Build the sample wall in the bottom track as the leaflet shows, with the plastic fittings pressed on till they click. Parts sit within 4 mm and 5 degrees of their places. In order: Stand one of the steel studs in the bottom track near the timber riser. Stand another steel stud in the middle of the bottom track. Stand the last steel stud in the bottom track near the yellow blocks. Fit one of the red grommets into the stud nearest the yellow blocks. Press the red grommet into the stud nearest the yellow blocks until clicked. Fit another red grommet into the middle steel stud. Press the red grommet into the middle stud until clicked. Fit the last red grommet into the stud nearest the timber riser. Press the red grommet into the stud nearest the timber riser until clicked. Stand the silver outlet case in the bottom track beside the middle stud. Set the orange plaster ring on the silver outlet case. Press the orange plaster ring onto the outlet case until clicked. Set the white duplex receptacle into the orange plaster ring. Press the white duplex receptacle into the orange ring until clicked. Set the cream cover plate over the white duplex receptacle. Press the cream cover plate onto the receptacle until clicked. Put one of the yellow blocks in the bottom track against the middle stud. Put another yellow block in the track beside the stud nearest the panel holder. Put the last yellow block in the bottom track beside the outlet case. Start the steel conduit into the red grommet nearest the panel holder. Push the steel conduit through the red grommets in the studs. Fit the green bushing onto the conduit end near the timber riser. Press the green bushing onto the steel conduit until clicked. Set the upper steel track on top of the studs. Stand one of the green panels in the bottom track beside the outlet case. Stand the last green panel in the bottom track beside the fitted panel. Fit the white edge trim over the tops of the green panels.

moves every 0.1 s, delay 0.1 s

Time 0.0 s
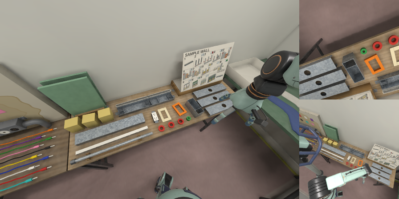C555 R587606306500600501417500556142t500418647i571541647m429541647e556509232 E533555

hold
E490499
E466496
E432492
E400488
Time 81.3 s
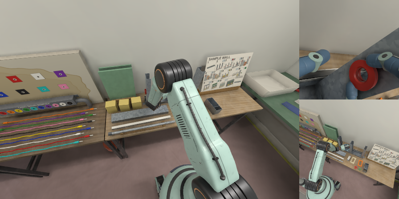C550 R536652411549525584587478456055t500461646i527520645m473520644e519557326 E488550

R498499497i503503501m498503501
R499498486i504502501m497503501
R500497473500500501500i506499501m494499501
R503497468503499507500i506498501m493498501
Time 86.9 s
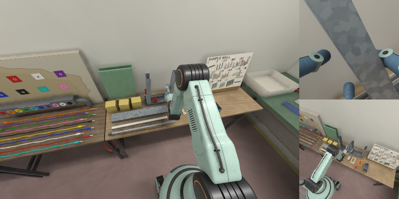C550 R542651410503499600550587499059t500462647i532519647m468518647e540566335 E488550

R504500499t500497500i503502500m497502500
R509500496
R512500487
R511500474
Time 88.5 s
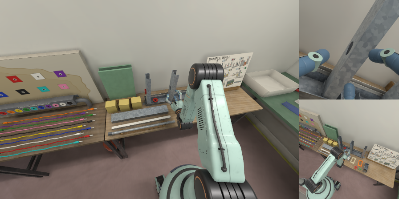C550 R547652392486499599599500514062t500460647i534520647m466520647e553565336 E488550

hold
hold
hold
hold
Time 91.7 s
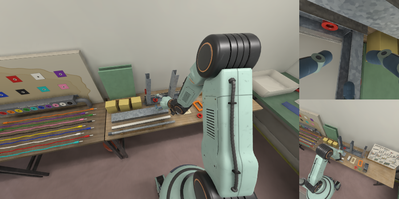C550 R517657380455564563411475461054t500465647i530518647m470517646e546534315 E488550

R498504504511473473500
R499504506510473473500
R500504508510473473500
R500505510511472474500
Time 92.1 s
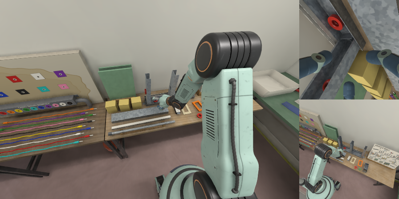C550 R517658382460573555437522426054t500465647i530518647m470517646e543532313 E488550

R500507513511472474500
R500507517510473474500
R499509522510473475500
R498511527510472475500
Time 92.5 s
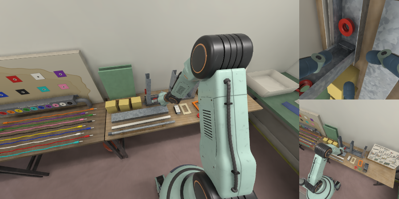C550 R517662389468579552485550414054t500465647i530518647m470517646e541535316 E488550

R496514536510473476500
R493515540510478480500
R493513533508485487500
R495508523505491493500
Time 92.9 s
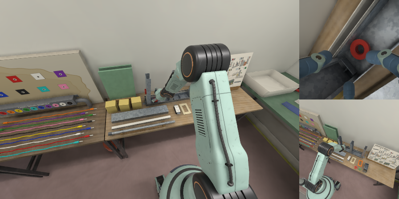C550 R515668404475581552529558424054t500465647i530518647m470517646e538545323 E488550

R498503512503496497500
hold
hold
hold
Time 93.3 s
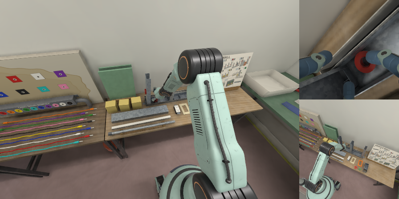C550 R514669407475581554534559427054t500465647i530518647m470517646e537547325 E488550

R500501499500501500500t500501500
R500502498500502500500t500508498i490494497m510495498
R500505498500503500500t500505500i496498500m504498500
R500508498501503501500t500504500i496498500m503498500
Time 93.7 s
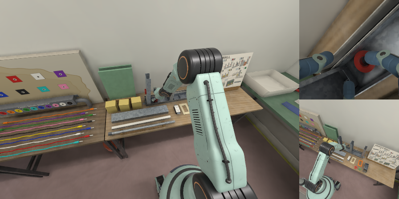C550 R514670407476581554532559426043t500470646i525515645m475515645e537547325 E488550

R500510499501503501500t500502501i499500501m501499501
R500510499t500510496i487492495m513492495
R500510499500502500500t500504500i497498500m503499500
R500509500500502500500t500503501i498499501m502499501
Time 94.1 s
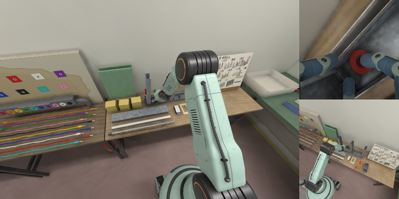C550 R514674406478580556528560425028t500477644i518511644m481511644e536550327 E488550

R500508501t500500502i501500503m499501503
R500507501t500503501i498499501m502499501
R500507501t500505500i496498500m504498500
R500506501t500505500i496498500m504497500
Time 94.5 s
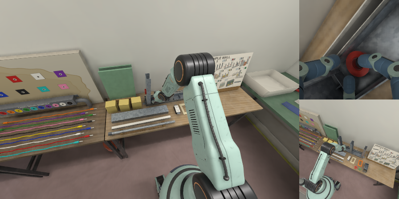C550 R514677406478580556528560425029t500478647i519511647m480511646e535552328 E488550

R499504501t500508497i490494496m510494496
R499504501t500519490i476486485m524486485
R500504501t500505498i494497497m506497497
R500504501t500494503i507504504m493504504
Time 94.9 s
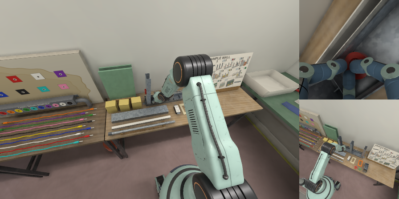C550 R514679407478580556528560425000t500491642i506503640m494503640e535554329 E488550

R501502500t500491505
R502500500i507504504
R504500501
R505500501m499501501
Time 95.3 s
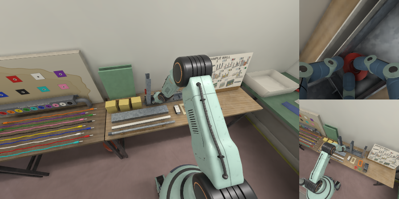C550 R515680407478580556528560425018t500482647i514508646m485508646e535554329 E488550

R505500501i502502501
R504500501i502502501
R503501501i502502501
Rt500497500i505504501m497503501
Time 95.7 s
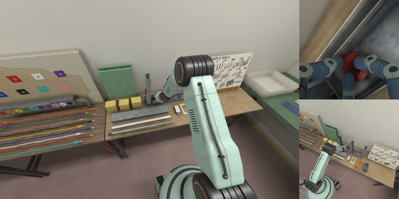C550 R517680407478580556528560425019t500482647i515508646m485508646e536554329 E488550

R501498501i506504502m496503501
R500495501t500495500i509506502m493505501
R500493501t500496500i508505501
R499492501t500495500i504502500m496503500
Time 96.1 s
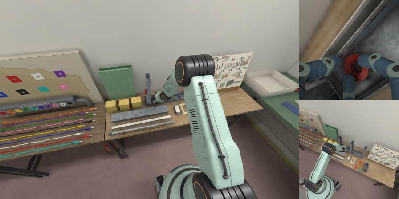C550 R517679408478580556528560425030t500478647i521512648m480512647e537554329 E488550

R499492502t500496500i502501499m497501499
R499493502t500495500i502501499m496502499
R500494501t500496500
R500495501t500495500i504502500m496503500
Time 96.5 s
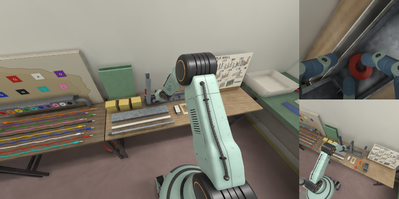C550 R517675408478580556528560425039t500472647i524514647m476514646e537552328 E488550

R500496501t500496500i504502500m496502500
Rt500495500i505503500m495503500
R500499500500501500500t500495500
Rt500495500i504503500m496503500
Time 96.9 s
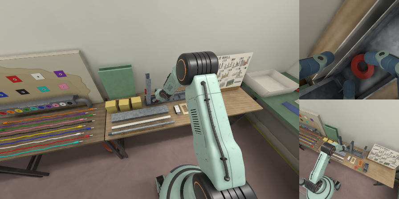C550 R517674409478580556527560425052t500466647i529517647m471517646e537550327 E488550

Rt500496500i504502500m496502500
hold
hold
hold
hold
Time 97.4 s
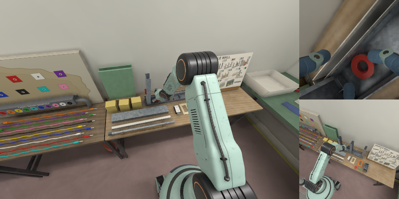C550 R517674409479580556527560425060t500462647i533519647m467519646e537550327 E488550

R498504501500501499500
R497508501500503499500
R497510501
R498510502
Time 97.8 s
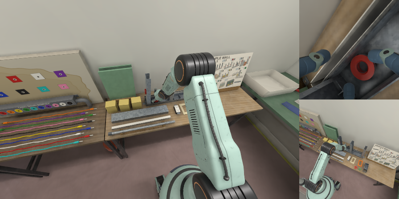C550 R516677409481580556526560424060t500462647i533519647m467519646e535552328 E488550

R500510502
R500508501
R500506501
R499504501t500506500i495498500m505497500
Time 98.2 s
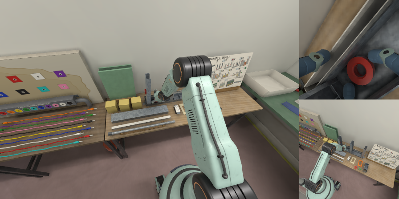C550 R515680409481580557526560424060t500462647i533519647m467519646e535555329 E488550

R500503501m509495500
R500502501t500506500i495497500m504498500
R500501500499501500500t500505500i496497500m504498500
Rt500503499i497498499m503499499
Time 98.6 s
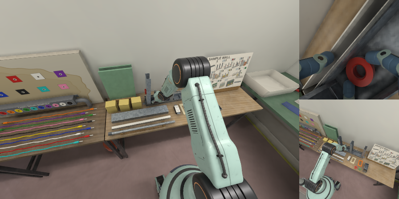C550 R515681410481580556525560424050t500468647i529517647m472516647e535556330 E488550

Rt500506498i493496498m507496498
hold
Rt500507498i492497498m508497498
Ri492497498m508497498
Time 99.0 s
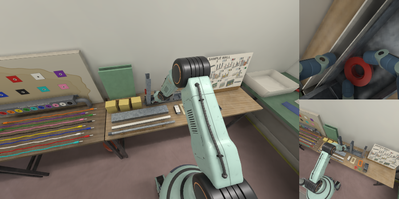C550 R515681410481581556525559423044t500472646i528514646m473513646e535556330 E488550

Rt500504499i491497497m509497497
hold
hold
Rm509499498
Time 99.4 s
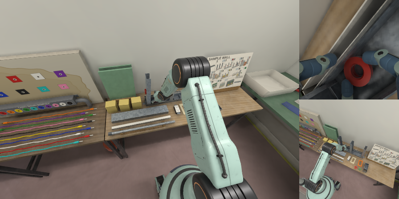C550 R515681410481581556525559423043t500472646i528514646m473512646e535556330 E488550

Ri492498498
R501497499
R501491497m510499498
R501486496
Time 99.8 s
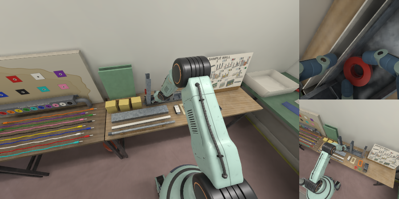C550 R516680409481581556525559423041t500474645i528513646m473512646e535555329 E488550

R501483497m509498498
R501480496
R502475496
R502473495
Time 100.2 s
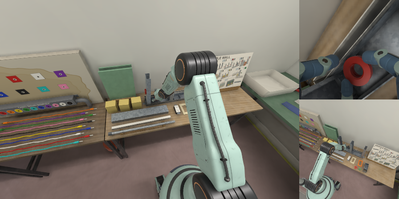C550 R516672408481581556525559423040t500476645i528513646m473512646e535550326 E488550

R502475495
R501483497
R500493498
hold
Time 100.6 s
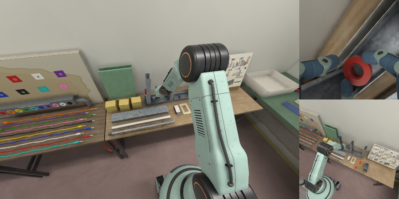C550 R517663406481581556525559423040t500476645i528513646m473511646e537542321 E488550

hold
R500500500
R501500498499504503500
R503500494497512508500
R506500489495521513500
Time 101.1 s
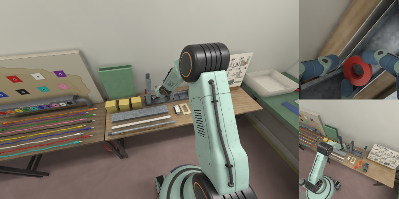C550 R517663406481581556522559422040t500476645i528513646m473511646e537541321 E488550

R508500486494529518500
R509499484493534522500
R511499483492538524500
R513500483491541525500
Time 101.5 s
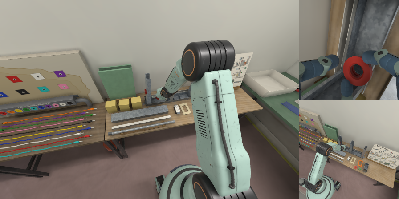C550 R521663399483581557467549420040t500476645i528513646m473511646e538538318 E488550

R514499484492542525500
R515500485493543525500
R516500486494543525500
R517500487495543525500
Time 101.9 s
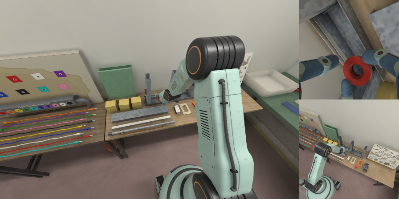C550 R526663393487581557417522450040t500476645i528513646m473511646e539535316 E488550

R518500487496543524500
R518500488497543523500
R519500489498542523500
R521500489499543523500
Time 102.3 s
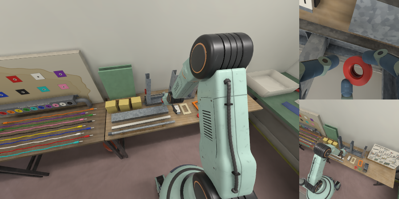C550 R534663387495581559402485511040t500476645i528513646m473511646e541533314 E488550

R521500489499544522500
R522501489501544522500
R523501489502544522500
R523501489503545522500
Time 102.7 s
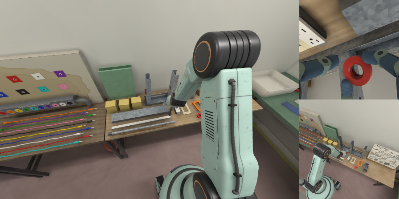C550 R545663382507581559447453571040t500476645i528513646m473511646e543531312 E488550

R523500489504544521500
R524501488506545520500
R524501489507545519500
R524502488508545519500
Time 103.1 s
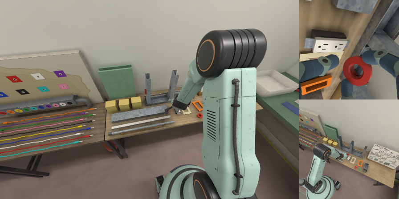C550 R555663377520580556518441579040t500476645i528513646m473511646e544531312 E488550

R523502489509544518500
R523502488510545517500
R522502488511545517500
R522502488513544516500
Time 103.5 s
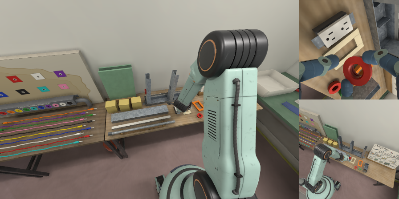C550 R566664371534580549575446537040t500476645i528513646m473511646e545531312 E488550

R522502488514545515500
R521501489515545514500
R519502489516545513500
R518502489517545512500
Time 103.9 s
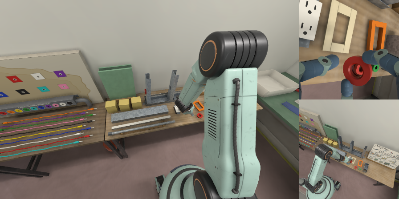C550 R574664366544580541590462477040t500476645i528513646m473511646e546532313 E488550

R516503489517544511500
R515503490518544510500
R514503491519544509500
R512504492520545508500
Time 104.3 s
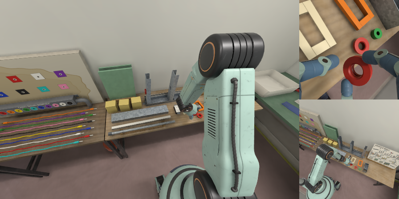C550 R582666361554579529558490419040t500476645i528513646m473511646e547534315 E488550

R510505492521545507500
R508505494521544506500
R507505496522544505500
R504506498522544504500
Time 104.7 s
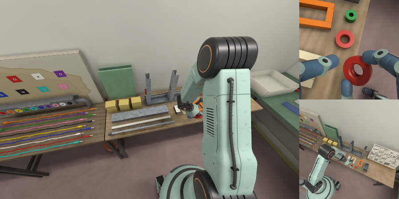C550 R587668357560579513486527405040t500476645i528513646m473511646e548538319 E488550

R502507500523544504500
R500508503523544503500
R498509505522543502500
R496510507522543502500
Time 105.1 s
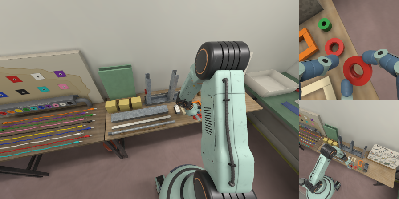C550 R588671357560580500432551448040t500476645i528513646m473511646e548542323 E488550

R494511510521541501500
R494510510518534501500
R494507509513525501500
R496504506508515500500
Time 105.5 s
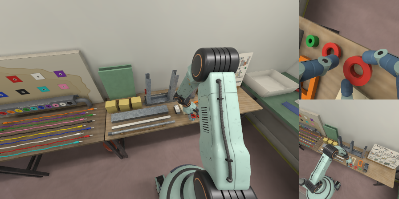C550 R585676361556582490418557508040t500476645i528513646m473511646e548547326 E488550

R499502502503506500500
hold
R500500500
hold
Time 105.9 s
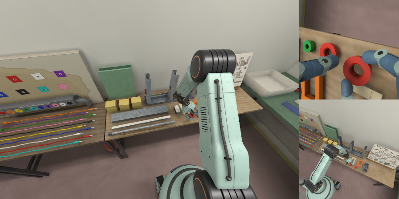C550 R584676362555583489419556518040t500476645i528513646m473511646e548548327 E488550

R500502500
R500506500
R500510500
R500511500
R500510500500500501500
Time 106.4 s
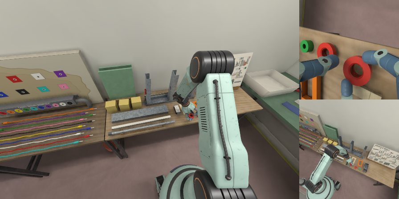C550 R584679362555583489419556518040t500476645i528513646m473511646e548551328 E488550

R500508500
R500505500
R500502500
R500501500
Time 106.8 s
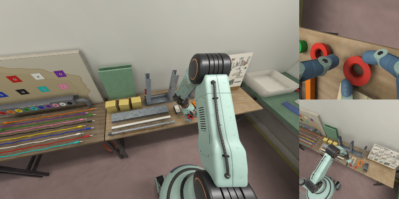C550 R584682362554583489419555518040t500476645i528513646m473511646e549552329 E488550

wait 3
Rm508499498
R501499500t500496501i496501499m503502499
R502499500t500492501i500503500m499504500
R502499500t500491502i502504501m498505501
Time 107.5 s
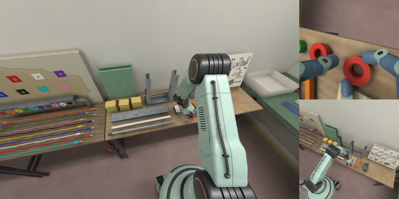C550 R585682362554583489418555518042t500474645i528514646m472512646e549552329 E488550

Rm498505500
Rm499504500
Rt500499500i500501500m499502500
hold
Rt500497500i502501500m498501500
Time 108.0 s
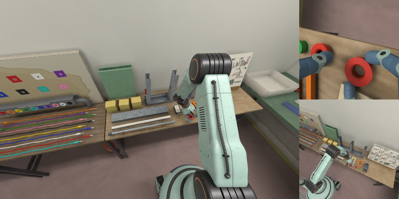C550 R585682362554583489418555518055t500465647i530518647m469518647e549552329 E488550

hold
R501499500t500495500i504502500m496502500
hold
R501499500
hold
R501500500
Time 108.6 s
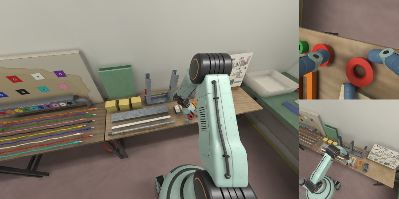C550 R585682362554583489418555518062t500461647i534519647m466520647e549552329 E488550

hold
hold
R499492500499500499500
R498484500499501496500
